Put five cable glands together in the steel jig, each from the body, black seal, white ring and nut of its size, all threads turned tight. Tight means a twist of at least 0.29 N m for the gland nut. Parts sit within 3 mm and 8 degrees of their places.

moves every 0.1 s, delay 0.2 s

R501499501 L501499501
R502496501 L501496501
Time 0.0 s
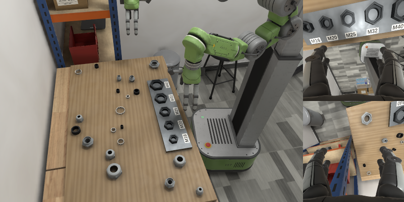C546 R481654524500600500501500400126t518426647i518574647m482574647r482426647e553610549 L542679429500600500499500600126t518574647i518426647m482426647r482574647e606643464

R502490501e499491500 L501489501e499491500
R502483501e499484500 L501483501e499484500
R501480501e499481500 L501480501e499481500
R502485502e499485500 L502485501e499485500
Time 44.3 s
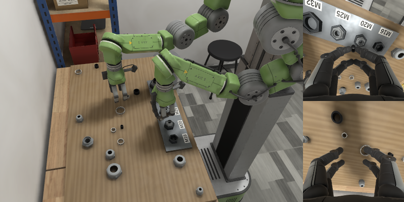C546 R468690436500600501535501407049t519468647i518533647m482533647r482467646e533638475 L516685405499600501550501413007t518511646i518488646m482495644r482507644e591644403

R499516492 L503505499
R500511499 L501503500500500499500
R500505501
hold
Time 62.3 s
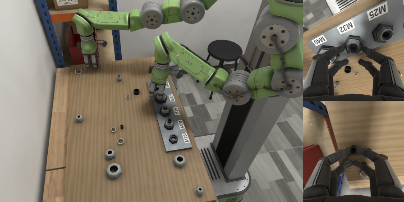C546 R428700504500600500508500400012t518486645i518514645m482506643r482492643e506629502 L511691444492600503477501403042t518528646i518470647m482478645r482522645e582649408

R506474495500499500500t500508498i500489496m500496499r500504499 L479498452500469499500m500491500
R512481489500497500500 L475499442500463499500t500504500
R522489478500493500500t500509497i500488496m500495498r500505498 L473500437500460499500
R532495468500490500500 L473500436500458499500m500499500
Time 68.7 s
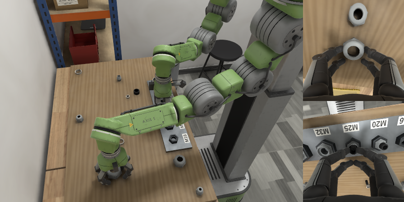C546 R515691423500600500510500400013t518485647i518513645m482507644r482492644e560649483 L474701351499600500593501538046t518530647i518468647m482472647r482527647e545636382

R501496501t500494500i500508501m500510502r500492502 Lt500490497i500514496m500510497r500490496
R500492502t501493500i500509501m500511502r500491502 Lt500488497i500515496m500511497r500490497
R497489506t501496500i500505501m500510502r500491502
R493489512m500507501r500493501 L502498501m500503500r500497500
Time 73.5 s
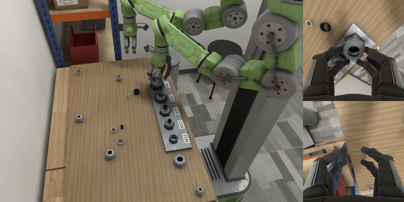C546 R478684517500600500500500400037t519474647i518527646m482526646r482474647e552638504 L514686463500600500565500576045t518531646i518470646m482483644r482516643e574639417

L501506499
L501506500
L501506500
L502506499
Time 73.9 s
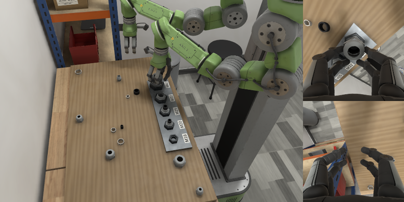C546 R478684517500600500500500400037t519474647i518527646m482526646r482474647e552638504 L514689463500600500565500576045t518531646i518470646m482483644r482516643e574640417

L502506499
L501506499
L501505500
L501503499
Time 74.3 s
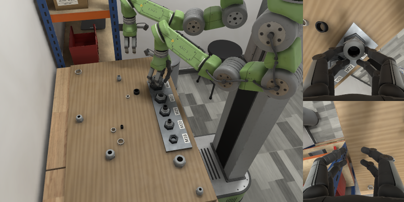C546 R478684517500600500500500400037t519474647i518527646m482526646r482474647e552638504 L515691463500600500565500576045t518531646i518470646m482483644r482516643e575641417

hold
L501502499
hold
R501499499
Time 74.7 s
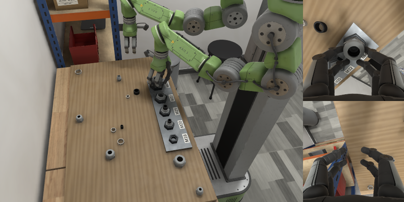C546 R478684517500600500500500400037t519474647i518527646m482526646r482474647e552638504 L514693463500600500565500576045t518531646i518470646m482483644r482516643e575642416

L501501499500499500500
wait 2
L501502499500506500500t500486497i500518496m500503499r500497499
L500502498500513500500t500482495i500524493m500509496r500491496
L498502497500524500500t500481495i500525493m500510496r500491496
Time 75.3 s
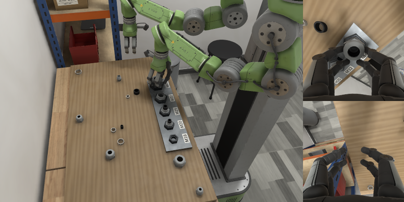C546 R478684517500600500500500400037t519474647i518527646m482526646r482474647e552638504 L514693463499600500565500576045t518531646i518470646m482483644r482516643e575642416

L497502496499534500500m500507497r500493498
L495502496499546500500m500502499r500498500
L493502497499555500500
L492502499500559500500
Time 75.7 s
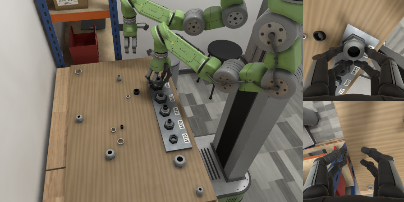C546 R478684517500600500500500400037t519474647i518527646m482526646r482474647e552638504 L513693462499600501585501552044t518530646i518470646m482492640r482507640e575643416

L492503501500560500500
L493503503499560500500
L493502504499560500500
L495502506500561500500
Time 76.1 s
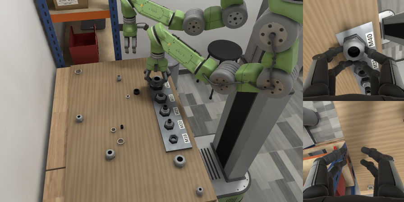C546 R478684517500600501500501400037t519474647i518527646m482526646r482474647e552638504 L510693462500600501597501475044t518530646i518470646m482492640r482507640e572646418

L496503507500561500500
L498503508500560501500
L500502509500560501500
L502503509500560501500
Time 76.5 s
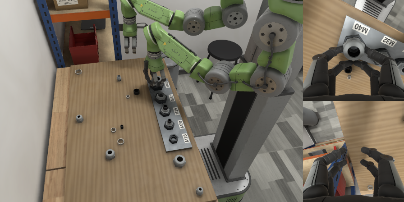C546 R478684517500600501500501400037t519474647i518527646m482526646r482474647e552638504 L507693464501600501545501410044t518530646i518470646m482492640r482507640e568648420

L504503508500560500500
L506503507500560500500
L508503507500560500500
L509503505500560501500
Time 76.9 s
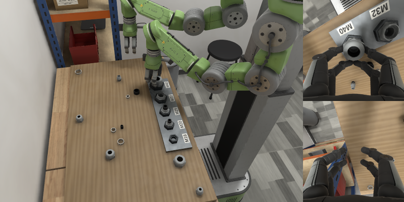C546 R478684517500600501500501400037t519474647i518527646m482526646r482474647e552638504 L507693468501600501462501407044t518530646i518470646m482492640r482507640e566650423

L510503503500560500500
L511503501500560500500e505505498
Re500500500 L511503500501560500500e507501496
L511503497501560500500
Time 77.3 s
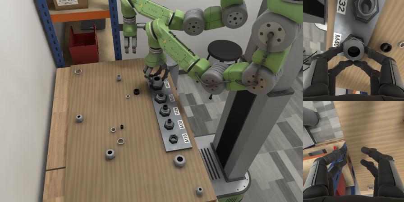C546 R478684517500600500500500400037t519474647i518527646m482526646r482474647e552638504 L510693470500600499406500467044t518530646i518470646m482492640r482507640e567653424

L510503495500560500500
L509503494500561500500
L508503493500559499500
L506503492500552499500
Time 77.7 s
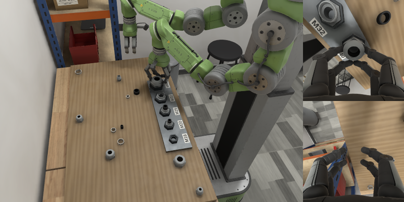C546 R478684517500600500500500400037t519474647i518527646m482526646r482474647e552638504 L513693470500600500413500549044t518530646i518470646m482492640r482507640e569654422

L504503493500543500500
L503503494500532500500
L502503496500521499500
L502503497500511499500
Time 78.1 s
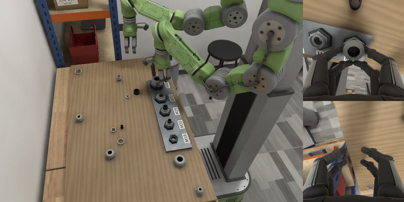C546 R478684517500600500500500400037t519474647i518527646m482526646r482474647e552638504 L515693467499600500468500595044t518530646i518470646m482492640r482507640e571657421

hold
hold
Lt500486497i500519496
L502502499t500495499i500507499
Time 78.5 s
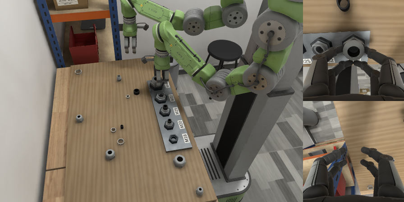C546 R478684517500600500500500400037t519474647i518527646m482526646r482474647e552638504 L516693467499600500487500599044t518530646i518470646m482492640r482507640e571658420

L502501499t500501500i500499500m500499500r500501500
L501501499500499499500t500501500m500498500r500502500
L501500499500495499500t500502500i500499500m500497500r500503500
L501498501500490500500t500502500i500498500
L501497503500478500500t500505500i500495500m500491502r500509502
L500496504500464500500t500509500i500491500m500478505r500522505
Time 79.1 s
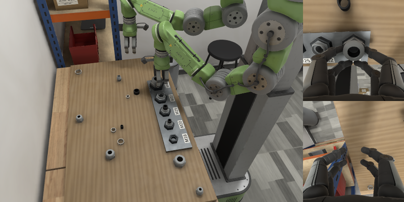C546 R478684517500600500500500400037t519474647i518527646m482526646r482474647e552638504 L515693467500600500485500599049t518533646i518468646m482490640r482509640e571658421

L498497506500451500500t500506500i500493500m500477505r500524505
L495497506500443500500t500502500i500497500m500482504r500519504
L494498505500439500500t500498500i500501500m500490502r500511502
L493498504500439500500m500495501
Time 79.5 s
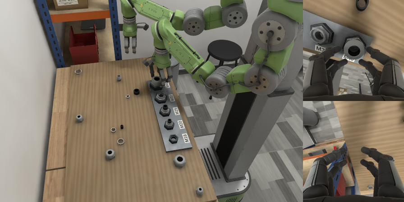C546 R478684517500600500500500400037t519474647i518527646m482526646r482474647e553638504 L515692469500600500441500581063t518540646i518461647m482473645r482526645e570654422

L492498502500438500500r500503500
L492498500500438501500m500498500
L492499497500438501500
L493499495500438500500
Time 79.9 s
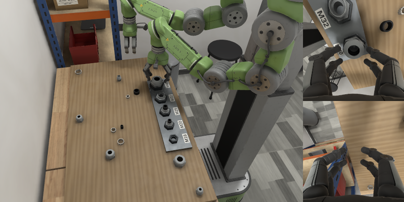C546 R478684517500600500500500400037t519474647i518527646m482526646r482474647e552638504 L512692470501600499402501517061t518539646i518461647m482463646r482537647e568649423

L494499493500439500500
L495499493500439501500
L497500491500438501500
L498499490500438500500
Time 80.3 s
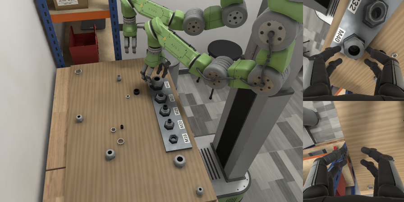C546 R478684517500600500500500400037t519474647i518527646m482526646r482474647e553638504 L508691469501600500425501434061t518538646i518462647m482462646r482538646e567644423

L501499490500438500500
L503499491500438500500
L505500491500438500500
L506500491500438500500
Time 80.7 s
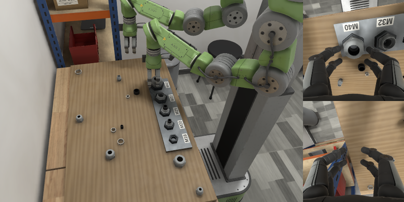C546 R478684517500600500500500400037t519474647i518527646m482526646r482474647e553638504 L507691466500600500515500401061t518538646i518462647m482462646r482538646e568640420

L508500493500438500500
Re500499500 L509499495500439500500e508500495
L510500497500438500500e507505496
L511502499500439500500e507504496
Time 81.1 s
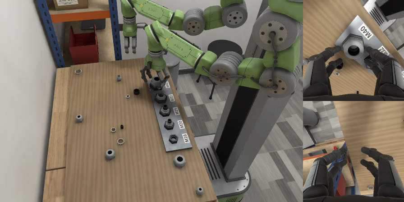C546 R478684517500600500500500400037t519474647i518527646m482526646r482474647e552638504 L509691462500600500586500449061t518538646i518462647m482462646r482538646e572636418

Re500498500 L509501501500446500500e505504498
L508502501500455500500t500497500i500503500m500503500r500497500e504503499
L505501501500468500500t500492500i500508500m500508500r500492500e502500499
Re499502500 L504500501500480500500t500488500i500512500m500512500r500488500e501497500
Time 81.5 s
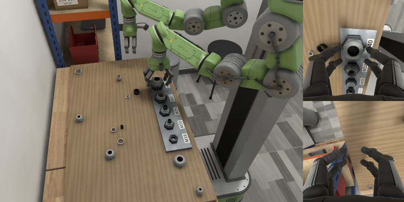C546 R478684517500600500500500400037t519474647i518527646m482526646r482474647e553638504 L513692462500600500595500531061t518538646i518462647m482462646r482538646e574638416

L503501500500491500500t500488500i500512500m500512500r500488500
L502501499500497500500t500497499i500505499m500505499r500495499
L501501499t500492497i500515496m500510497r500490497
L501502499t500486495i500524493m500516494r500483494
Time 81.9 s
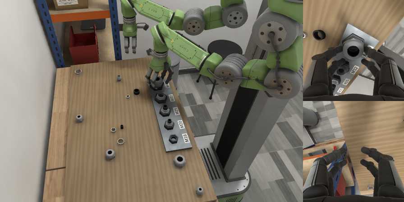C546 R478684517500600500500500400037t519474647i518527646m482526646r482474647e553638504 L514692463500600500580500560046t518530647i518468647m482472646r482528647e575637416

L500502499500505500500t500485495m500516494r500484494
L500502498500513500500t500481495i500527492m500514495r500486495
L498502497500525500500m500507498r500493498
L496502497500536500500m500503500r500497500
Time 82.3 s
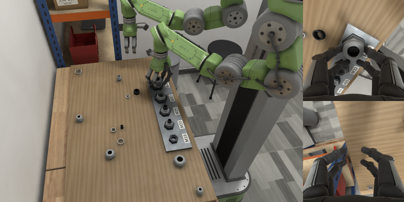C546 R478684517500600500500500400037t519474647i518527646m482526646r482474647e553638504 L514693463500600500581500559044t518530646i518469646m482487641r482513642e575638416

L494502498499549500500
L492502499499558500500
L491502501500562500500
L492502503500563500500
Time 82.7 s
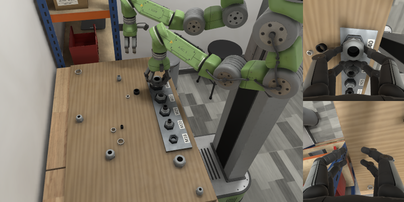C546 R478684517500600500500500400037t519474647i518527646m482526646r482474647e552638504 L512693462500600500599500515044t518529646i518469646m482492640r482507640e574639416

L493502505500562500500
L494502506500562500500
L496502508500562500500
L498502509500563501500
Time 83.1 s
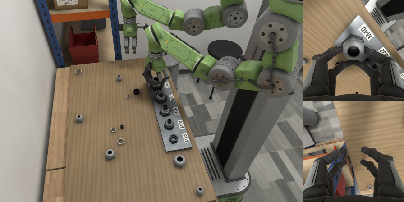C546 R478684517500600501500501400037t519474647i518527646m482526646r482474647e552638504 L508693463500600501575500433044t518530646i518470646m482493640r482507640e570642419

L501502509500563501500
L503502509500563501500
L505503509500563500500
L507502508500563500500
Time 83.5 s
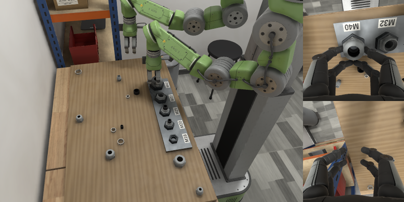C546 R478684517500600501500501400037t519474647i518527646m482526646r482474647e553638504 L507693466500600500496500400044t518530646i518470646m482493640r482507640e568645421

L508502506500563500500
L510503505501563500500
L511503503501563500500
L511503501500563500500
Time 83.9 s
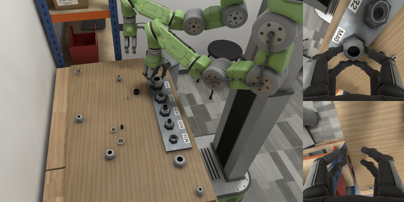C546 R478684517500600500500500400037t519474647i518527646m482526646r482474647e553638504 L508693470500600499420500440044t518530646i518470646m482493640r482507640e567648423

L511503499500563500500
L511502497500562499500
L510502494501563499500
L509503493501562499500e507506493
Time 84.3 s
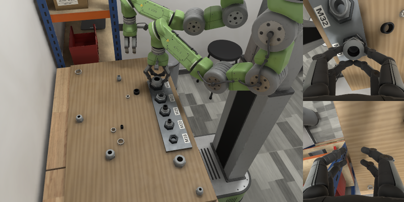C546 R478684517500600500500500400037t519474647i518527646m482526646r482474647e553638504 L512693470500600499403500524044t518530646i518470646m482493640r482507640e569651423

L507503493500555500500e506504494
L505503493500545500500
L504503494500533499500
L503503496500522499500
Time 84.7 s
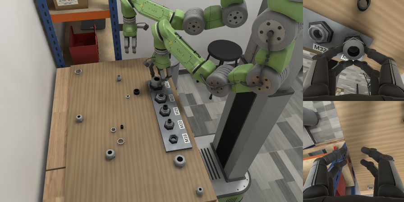C546 R478684517500600500500500400037t519474647i518527646m482526646r482474647e553638504 L515693468499600500453500588044t518530646i518470646m482493640r482507640e571653421

L502503498500511499500
hold
hold
L502502499t500486497i500520495
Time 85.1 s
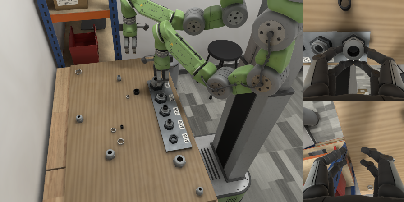C546 R478684517500600500500500400037t519474647i518527646m482526646r482474647e553638504 L515693467499600500485500599044t518530646i518470646m482493640r482507640e572655420

L502501499t500495499i500507499
Lt500501500i500499500m500499500r500501500
L502500499t500501500i500499500m500498500r500502500
L502499500500496500500t500502500i500499500m500497500r500503500
L501498501500490500500t500502500i500498500
L500497503500477500500t500505500i500495500m500491502r500509502
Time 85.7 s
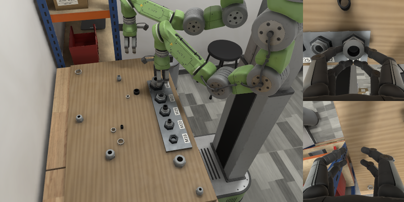C546 R478684517500600500500500400037t519474647i518527646m482526646r482474647e553638504 L516693467500600500485500599048t519532646i518468646m482491640r482508640e572655420

L499496504500464500500t500509500i500490500m500478505r500522505
L497497505500451500500t500506500i500493500m500476505r500524505
L495498506500443500500t500502500i500497500m500481504r500519504
L494499505500439500500t500498500i500502500m500490502r500511502
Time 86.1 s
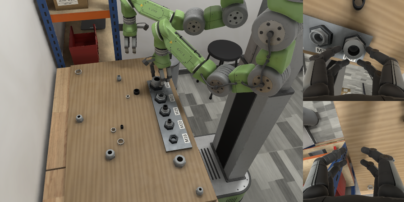C546 R478684517500600500500500400037t519474647i518527646m482526646r482474647e553638504 L515692468500600500448500585061t519539647i518461647m482478644r482522644e571652421

L493499503500438500500m500495501
L492499501500438501500t500499500r500503500e495492503
L491499500500438501500m500498500e495494502
L492499497500437500500
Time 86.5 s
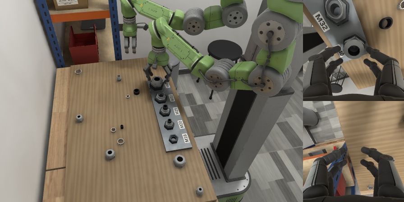C546 R478684517500600500500500400037t519474647i518527646m482526646r482474647e553638504 L512692470501600500403501526061t518538647i518461647m482464647r482536647e569647422

L493499495500437500500
L494500493500438500500
L495499492500438501500
L497499491500438500500
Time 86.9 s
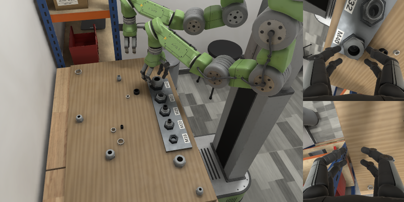C546 R478684517500600500500500400037t519474647i518527646m482526646r482474647e553638504 L509692470501600500420500440061t518538647i518462647m482462647r482538647e568644423

L499499490500438500500
L501499490500438500500
L503500490500438500500
L505500491500438500500e507496493
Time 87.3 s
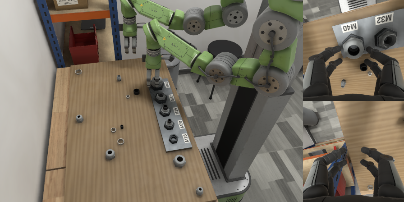C546 R478684517500600500500500400037t519474647i518527646m482526646r482474647e553638504 L507692466500600500507500400061t518538647i518462647m482462647r482538647e568639421

L507500492500437500500
L509499493500438500500e508499494
L510499495500438500500e508502495
L510500498500438500500e507503496
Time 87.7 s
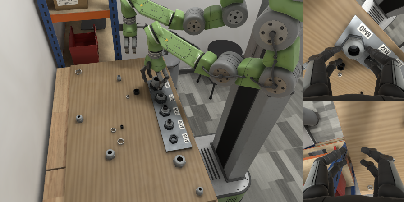C546 R478684517500600500500500400037t519474647i518527646m482526646r482474647e553638504 L509692462500600500582500443060t518538647i518462647m482462647r482538647e571637418

L510501499499439500500e506502497
L509502500499446500500e505501498
L508502501500455500500t500497500i500503500m500503500r500497500e504503499
L505501502500468500500t500492500i500508500m500508500r500492500e502502499
